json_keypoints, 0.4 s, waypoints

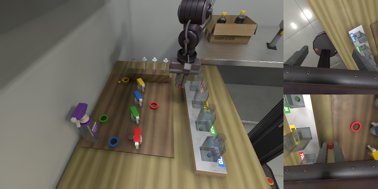R 270 -481 155, 0 0 -100, 58 -82 0, 15. L 441 -51 386, 0 0 -100, 0 -100 0, 110. Base. Camera 723 -284 562, -52 -49 -70, -67 74 -2
{"right": {"points": [269.7, -480.6, 275.5, 260.2, -466.6, 155.4, 280.1, -494.9, 155.5]}, "left": {"points": [441.2, -50.9, 506.1, 440.8, -115.6, 385.9, 440.8, 14.4, 386.3]}, "base": [0.0, 0.0, 0.000]}

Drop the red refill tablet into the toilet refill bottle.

{"right": {"points": [183.0, -475.7, 315.1, 173.4, -461.9, 195.1, 192.5, -489.1, 195.1]}, "left": {"points": [440.7, -51.0, 506.3, 440.5, -115.6, 386.1, 440.5, 14.4, 386.5]}, "base": [-0.1, -0.1, 0.000]}
